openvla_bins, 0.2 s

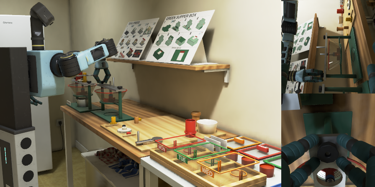R -250 -82 1993, 1 99 16, 89 -9 45, 22, tips 19 -19 131, 19 19 131, -19 19 131, -19 -20 131. L -633 -2 1876, 88 3 -48, 5 98 17, 112, tips 19 66 131, 19 -66 131, -19 -66 131, -19 66 131. Base. Camera 448, -1 -99 -16

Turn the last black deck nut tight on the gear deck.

128 128 128 127 45 115 50 128 128 128 128 128 128 128 128 128 128 128 128 128 128 128 128 128 128 255 128 128 128 128 128 128 128 128 128 128 128 128 128 128 128
